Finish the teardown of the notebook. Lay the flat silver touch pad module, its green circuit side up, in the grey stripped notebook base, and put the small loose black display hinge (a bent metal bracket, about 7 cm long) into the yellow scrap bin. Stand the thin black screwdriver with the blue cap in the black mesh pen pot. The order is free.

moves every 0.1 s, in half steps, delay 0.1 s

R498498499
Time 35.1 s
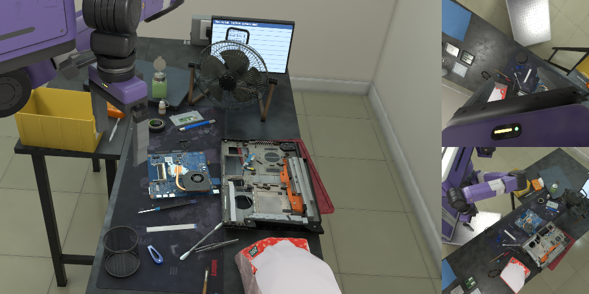C538 R468649443500600500429500571110e475606524

hold
R498500499e502498501
Re503494504
Re503490504
Re504488505
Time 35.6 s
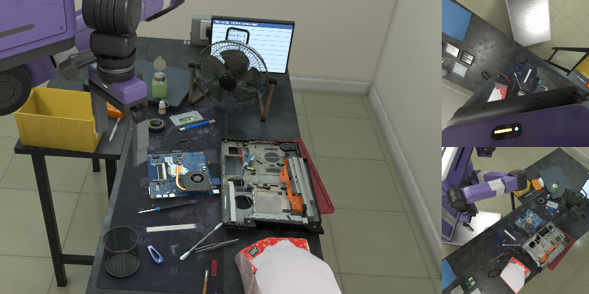C538 R468649443500600500429500571110e476605524

Re504486505
Re504486505
Re504486505
R500498500e504486505
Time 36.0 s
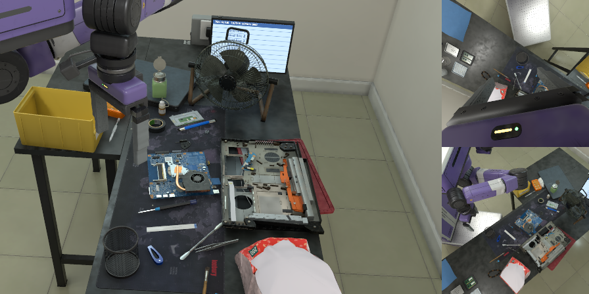C538 R468649443500600500429500571110e476602525

Re504486505
hold
R498496499e502494501
Re501494498
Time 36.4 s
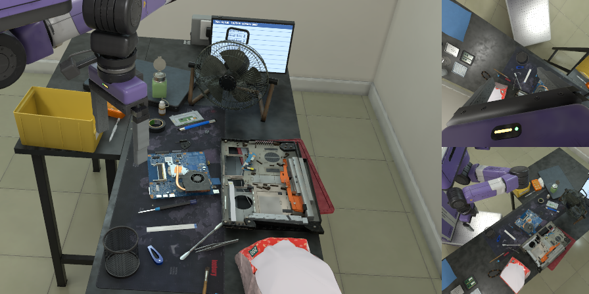C538 R468649443500600500429500571110e477599526

hold
hold
hold
hold
R500498500
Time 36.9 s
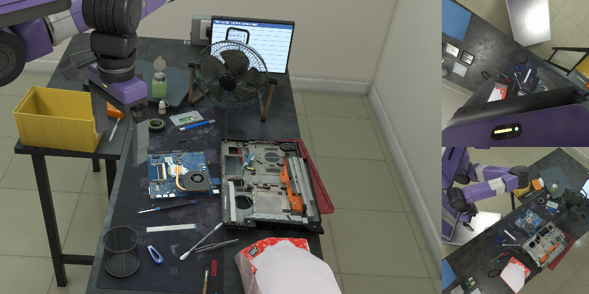C538 R468649443500600500429500571110e478599525

R504500500498498499500
R511502501496494500500
R518502505491488500500
R528506508488484501500
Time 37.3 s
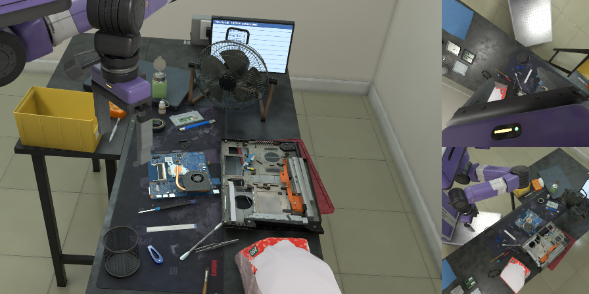C538 R470650443500600497427502568110e477600527

R536508509487480500500e482544536
R545510514485476499500
R552514522481472497500
R557516529479468496500e456564550
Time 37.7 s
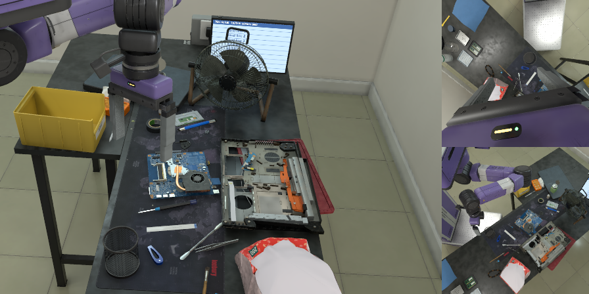C538 R479652446501599486416508554110e473609535

R564518538478464495500
R569520549478460495500e439578552
R573524563476456494500e427584550
R576528575476452494500e422588543
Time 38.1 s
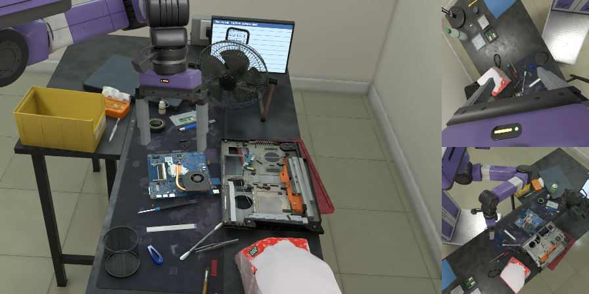C538 R494657455510595470405518526110e461624547

R573532590477450493500e415590535
R568536603477446493500e404594529
R561538617478444491500e399594517
R553546629479442489500e393598506
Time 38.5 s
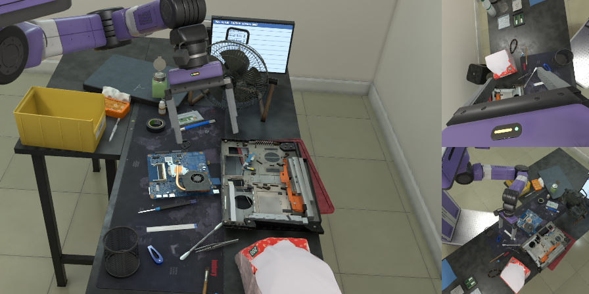C538 R511665476528587460404522483110e442644555

R543552639480440490500e395596493
R529556645481440493500e400592480
R513560649484440492500e402590467
R497566649486440493500e408586457
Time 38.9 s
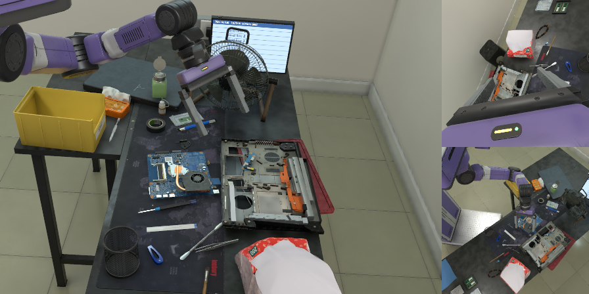C538 R520677507550579464423521439110e420666554

R484570645485442494500e415582447
R471572638487444495500e426576439
R462574631488444496500e436570431
R455572618490448497500e447566428
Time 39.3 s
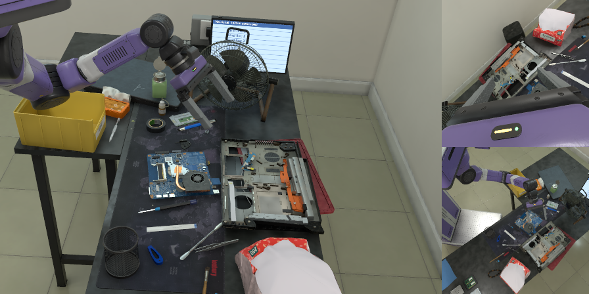C538 R516693540566573481458514410110e400684544

R446572605492452498500
R443570592492454498500
R444566579492458498500
R445560566493462501500
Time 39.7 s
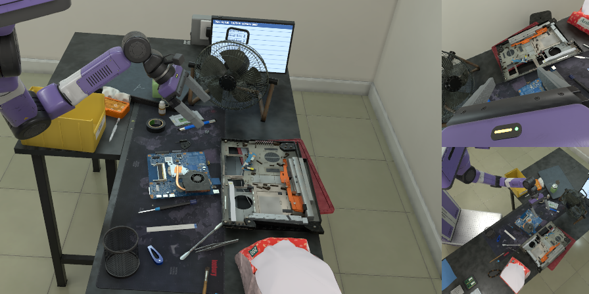C538 R505710563571571500493507401110e390697528

R449554555495466502500e495532444
R455548544496472500500e501528446
R459540535496476500500e502522456
R466532527495480502500
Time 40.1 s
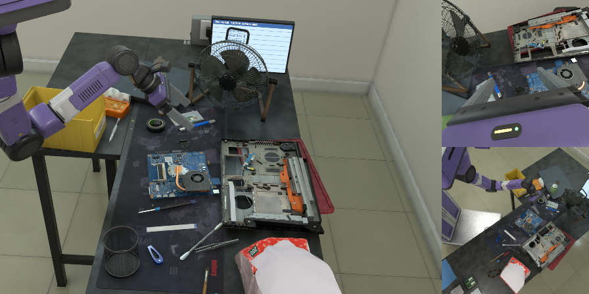C538 R494722575569571514517502401110e387704515

R475524518497484501500
R480516512499490502500
R491508504499494502500
R496502503
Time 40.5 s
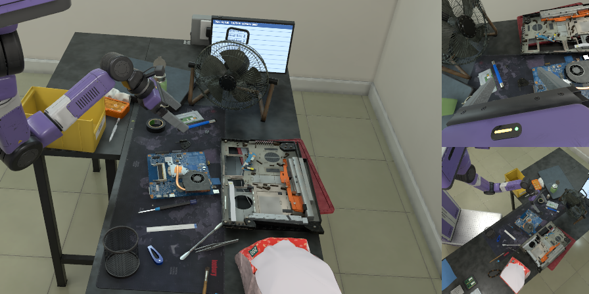C538 R489727579567572519527500404110e388707509

hold
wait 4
R499496497
hold
R501496498
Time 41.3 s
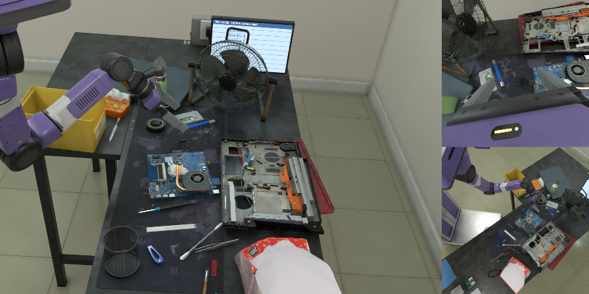C538 R489727579567572519528500404110e388707509

hold
hold
R503504499500500500460
R504512500500500500460
